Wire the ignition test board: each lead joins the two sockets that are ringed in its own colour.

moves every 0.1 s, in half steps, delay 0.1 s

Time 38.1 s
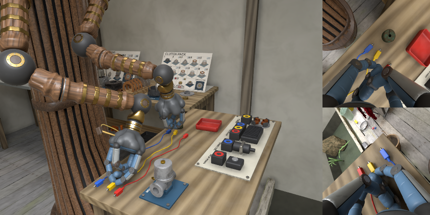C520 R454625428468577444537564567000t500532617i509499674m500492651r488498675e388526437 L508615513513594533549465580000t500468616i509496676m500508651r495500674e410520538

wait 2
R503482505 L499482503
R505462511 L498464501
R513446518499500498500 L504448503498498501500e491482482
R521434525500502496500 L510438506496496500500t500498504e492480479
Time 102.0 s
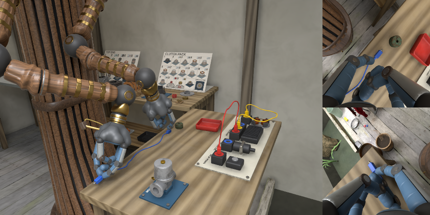C520 R442620433473586456546552572000t500532617i510500674m501492651r490500675e377517426 L497616516525589538548454575000t500468616i520500679m500509651r480500679e398522547

R499476503522500485500 L503532510525500483500
R502480504516500488500 L503528510520502486500
R502484504510502493500 L502524508512502492500
R502486504 L502518508
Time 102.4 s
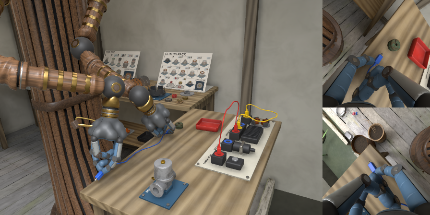C520 R443616434483594469551535578000t500532616i510500674m501492651r490500675e365512422 L498623519535577553543436564000t500468616i520500679m500509651r480500679e405526548

L501510506t500498504
R500496504 L499504503i501499500
Li502497500
Li503495500r499497501
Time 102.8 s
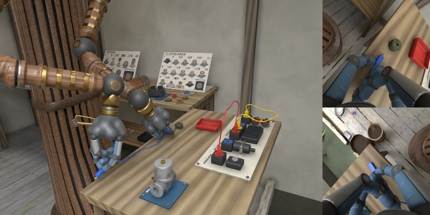C520 R443614434483594470552534579000t500532616i510500674m501492651r490500675e364512422 L498624519536577554542436564000t500468616i519502679m500509651r481502678e406526548

Lt500498505i489496498r510497499
Li480497489r519498490
Li481498489r517498490
Li493499495r507498495
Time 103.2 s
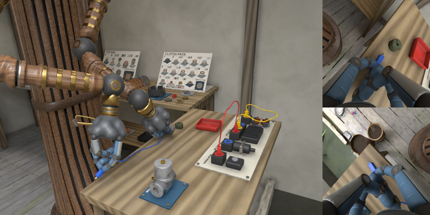C520 R443614434483594470552534578000t500532617i510500674m501492651r490500675e364512422 L498624519535577554542436564000t500468616i510500675m500509651r490500676e406526549

Li494499496
Lt500498504
Li495499497
hold
hold
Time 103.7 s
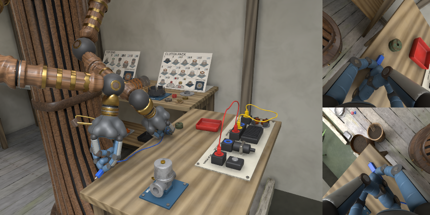C520 R443614434483594470552534579000t500532616i510500674m501492651r490500675e364512422 L498625519535577553542436564000t500468616i510499675m500509651r490500675e406527549

hold
Lt500498506i481501486r520500486
hold
hold
hold
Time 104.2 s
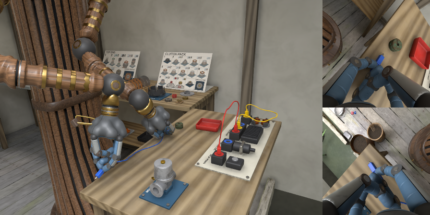C520 R443614434483594470552534578000t500532616i510500674m501492651r490500675e364512422 L498625519535577553542436564000t500468616i510500674m500509651r490500675e406526549

Lt500498504
hold
hold
hold
hold
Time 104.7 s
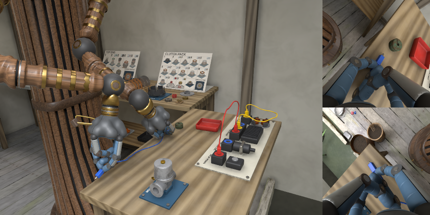C520 R443614434483594470552534578000t500532617i510500674m501492651r490500675e364512422 L498625519535577553542436564000t500468616i510500674m500509651r490500675e406526549

hold
R502482504e497500499 L498482501
R506462508e498496496 L500462500
R512444514e502494495 L503442501497498499500
R520434522501502497500e504494494 L508430503495496498500
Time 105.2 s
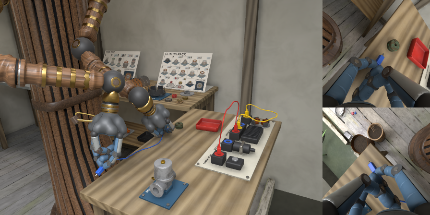C520 R444611435483594470552534579000t500532616i510500674m501492651r490500675e364511421 L498621519535577553542436564000t500468617i510500674m500509651r490500675e404526549

R532432529505510488500 L517424507486490498500
R542432535508518480500 L525422510474484497500e470476484
R554434545512524474500 L538420517463476498500
R568436556514530469500 L547418523456472497500
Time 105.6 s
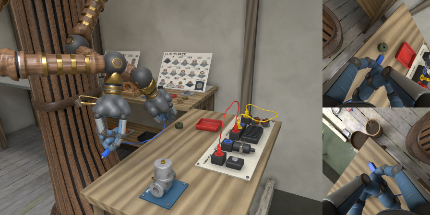C520 R451596440489596475560527576000t500532617i510500674m501492651r490500675e363512422 L502605519532583546537444574000t500468616i510500674m500509651r490500675e397522547

R579444559514532466500 L557422530454472496500
R585452563514532464500 L562430532453470494500
R589460563515532463500 L568440529451470495500
R592468559514532462500e513554567 L569450526451470495500
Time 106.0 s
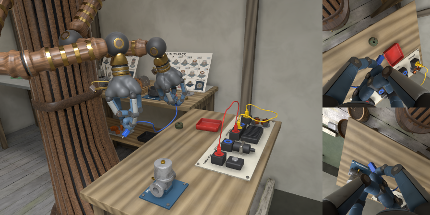C520 R468584453509599486580501561000t500532616i510500674m501492651r490500675e364521431 L514588524527594521517474595000t500468616i510500674m500509651r490500675e396517541

R596476555514534462500e515554575 L573460522451470495500
R600482553514534462500e520552577 L576470518451470495500
R604490549514532462500e524548580 L579480515451470495500
R606496548514532462500e528546584 L580490512451470495500
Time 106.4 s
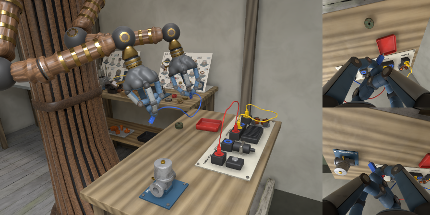C520 R490578465533594492589472537000t500532616i510500674m501492651r490500675e368533447 L530579527528595491493512599000t500468617i510500674m500509651r490500675e406514533

R606502543514530464500e532540587 L580500507454472496500
R607508541512528465500e537536593 L580508505455474495500
R608514538511526468500 L580516500458476496500
R604518533509524469500 L577520498462478496500
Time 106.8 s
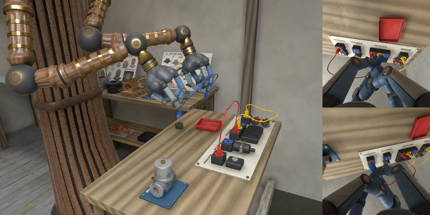C520 R515578474554584492584447512000t500532617i510500674m501492651r490500675e376542467 L549578528536587465473545585000t500468616i510500674m500509651r490500675e423514527

R577516524506518477500 L556516497471482496500e553500494
R545512514504512485500 L534512497480488496500e533498495
R530508507501510488500 L522510496487492497500
R528510506501508488500 L518512496488494499500
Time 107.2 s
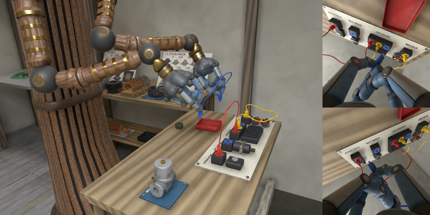C520 R533581479565575489575434497000t500532616i510500674m501492651r490500675e384547485 L563581527543577452464563569000t500468617i510500674m500509651r490500675e435514526

R527512509502506490500e515502526 L521510496488494499500
R528512506502508490500e516498492 L524510499488494499500
R533514508502508490500e519494462 L528512497487492497500
R542522504504510489500e530486434 L536520491486490498500
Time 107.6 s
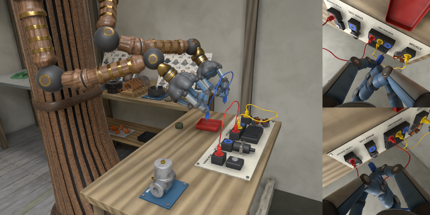C520 R540583480570570486570429491000t500532617i510500674m501492651r490500675e387547491 L568583525546572448461569561000t500468616i510500674m500509651r490500675e440515526

R551526504506512486500e542480423 L543526488481490498500
R555530499505508487500e549478433 L546532489486492498500
R551534495e555480457 L543536488493494499500
R541532493 L536534487
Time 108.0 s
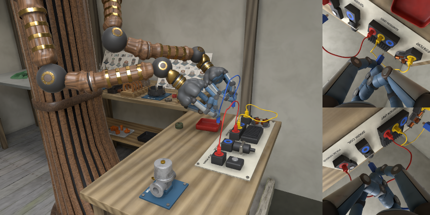C520 R551589480574565483562424483000t500532616i510500674m501492651r490500675e396544477 L578589523550565443458576550000t500468617i510500674m500509651r490500675e448516527

R530528492500500500500 L528528488
R518520491 L516520492
hold
hold
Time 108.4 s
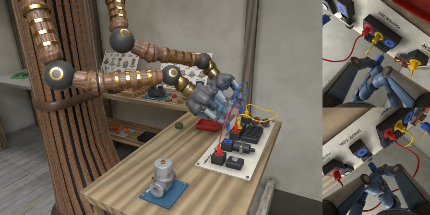C520 R559596478575564482562423483000t500532617i510500674m501492651r490500675e404540472 L585596520551565443457576549000t500468616i510500674m500509651r490500675e454517530

hold
L498498501
hold
hold
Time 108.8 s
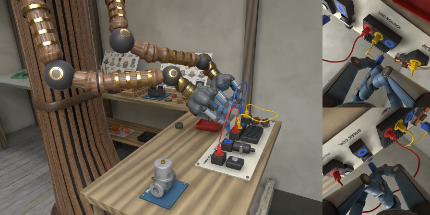C520 R559596478575564483562423483000t500532616i510500674m501492651r490500675e404540472 L585596520551565443458576549000t500468617i510500674m500509651r490500675e454517530

R498502501 L500498500
L500498500
hold
hold
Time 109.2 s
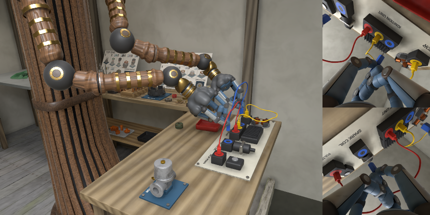C520 R559596478575564483562423483000t500532617i510500674m501492651r490500675e404540472 L585596519551565443458576549000t500468616i510500674m500509651r490500675e454517530

R498512501 L498512501
R498524501 L498526501e512506507
R500530500499502498500 L497532504500502500500e514508511
R499528498 L496530502e512510514
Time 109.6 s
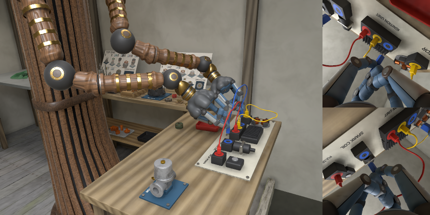C520 R559600478575564482562423483000t500532616i510500674m501492651r490500675e404541473 L585600519551565443458576549000t500468616i510500674m500509651r490500675e455518531

R497522499 L498524501e508508512
R496516502 L497516499e508504507
R496512502 L498510501e507502505
R498508501 L498508501e507502505
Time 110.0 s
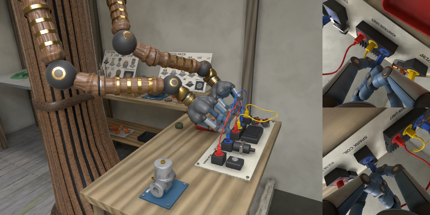C520 R559605478575564482561423483000t500532616i510500674m501492651r490500675e405541474 L585605519550565443458576549000t500468616i510500674m500509651r490500675e456520533

R498506501498500501500 L499508503e506502504
R498508501 L499508503e508502503
R498510501 L496510502
R496512502 L496512502
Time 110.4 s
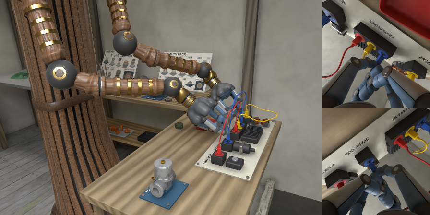C520 R559607477575564481561423483000t500532617i510501674m501492651r490502675e406541474 L585607519550565443458576549000t500468616i510499674m500509651r490499675e457520534

hold
hold
hold
hold
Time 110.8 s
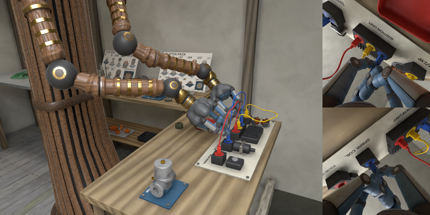C520 R559607477575564481561423483000t500532616i510503674m501492651r490503675e406541474 L585608519551565443458576549000t500468617i510497674m500509651r490497675e457521534

R496510502 L498508501
R496514502 L497514504
R497518504 L497516504
R496520502 L497518504
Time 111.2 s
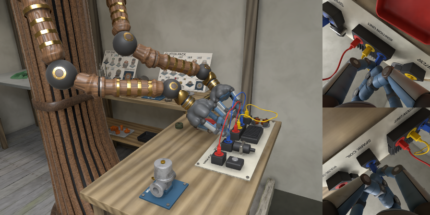C520 R559608477575563481561423483000t500532617i510504674m501492651r490504675e406541475 L584609520551564443458577549000t500468616i510495674m500509651r490495675e457521535

R496520502m499488489 L498522501t500498506
R496520502t500502505 L498522501
R496522502r519493486 L497522504t500498505r520507487
R496526502r519493486 L497524504t500498504r520507487
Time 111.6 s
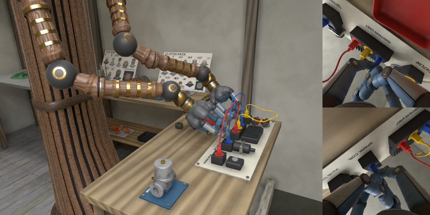C520 R558610478575563481561422484000t500532616i510507674m500492651r490508674e405541475 L584611520551564443459577549000t500468617i510492674m500508651r490492674e457522536

R496524502 L496522502
L498520501r520510487
R500512500 L502512499
R502504499 L503502496e507494492
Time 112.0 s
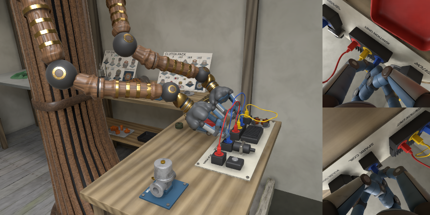C520 R558611478576563481560422484000t500532617i510510674m500492651r489510674e405541476 L584611520551564442459577548000t500468616i510490674m500509651r490489674e457523537

R504496498 L503494496e506490490
R504490498 L503490496e503492492
R502488499 L501490497e502494495
R500490500 L499490498
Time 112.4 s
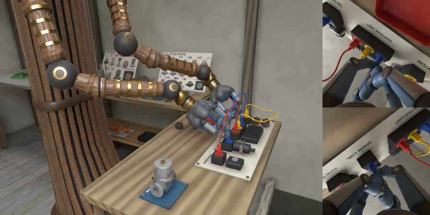C520 R559609478575564481561423483000t500532616i510502674m500492651r489503674e406541475 L585609519550565443458576549000t500468617i510497674m500509651r490497675e457521535

L498492501
hold
hold
Lt500498505
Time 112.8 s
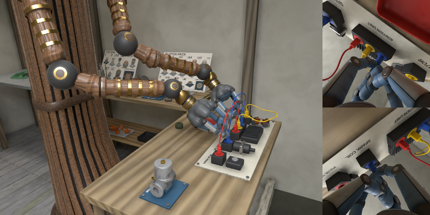C520 R559609477575564481562423483000t500532617i510500674m500492651r489501674e406541475 L585609519550565443458576549000t500468616i510500674m500509651r490500675e457521534

Rt500502504i503500498r497500498
Ri510500501r490500501
Ri510500501r490500501
Rt500502505i512500502r488500502
Ri506500503r494500503
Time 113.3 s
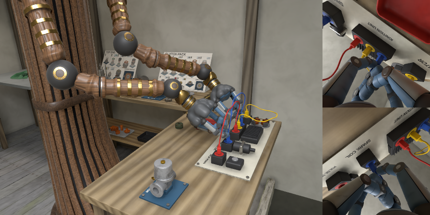C520 R559608477575564481562423483000t500532616i517500674m500492651r483501674e405541475 L585609519550565443458576549000t500468617i510500674m500509651r490500675e457521534

Ri502500504r499500504
Ri497500502r503499502
Ri497500502r503499502
hold
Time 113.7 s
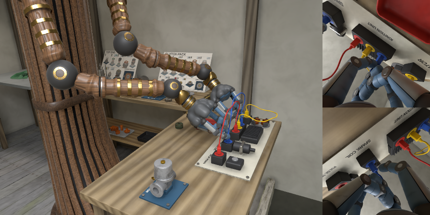C520 R559608477575564481562423483000t500532617i522500678m500492651r478501678e406541475 L585609519550565443458576549000t500468617i510500674m500509651r490500675e457521534

Rt500502504r501500501
hold
hold
Rt500502505
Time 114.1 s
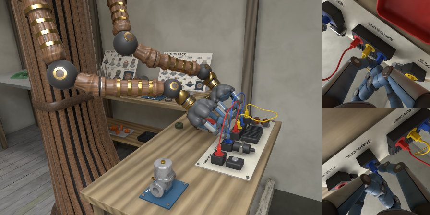C520 R559608477575564481562423483000t500532617i520500679m500492651r480500679e406541475 L585609519550565443458576549000t500468616i510500674m500509651r490500675e457521534

hold
hold
R496496502
hold
R498498501
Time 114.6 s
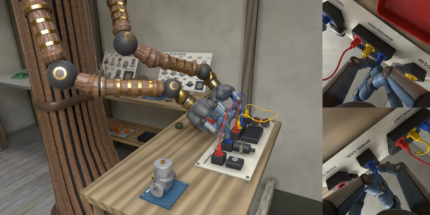C520 R559608478575564481562423483000t500532617i520500679m500492651r480500679e405541475 L585609519550565443458576549000t500468616i510500674m500509651r490500675e457521534

Rt500502504
hold
Li510500501r490500501
Rt500502505
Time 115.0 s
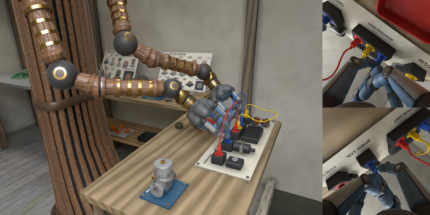C520 R559608477575564481562423483000t500532617i520500679m500492651r480500679e405541475 L585609519550565443458576549000t500468616i510500674m500509651r490500675e457521534

Li510500501r490500501
Lt500498504i511500503r488500503
Li504500503r496500503
Li500500503r499500502
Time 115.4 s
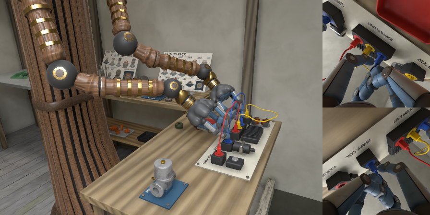C520 R559608478575564481562423483000t500532617i520500679m500492651r480500679e405541475 L585608519550565443458576549000t500468616i522500676m500509651r478500676e457521534

Lt500498505r503500502
Rt500502504 Li497500501
hold
hold
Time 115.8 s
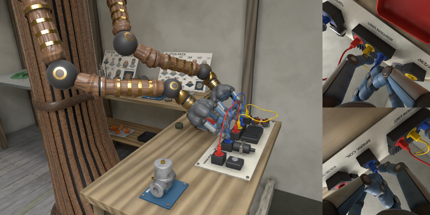C520 R559608477575564481562423483000t500532617i520500679m500492651r480500679e405541475 L585609519550565443458576549000t500468616i521500678m500509651r479500679e457521534

Rt500502505
Lt500498504
hold
L496498502
hold
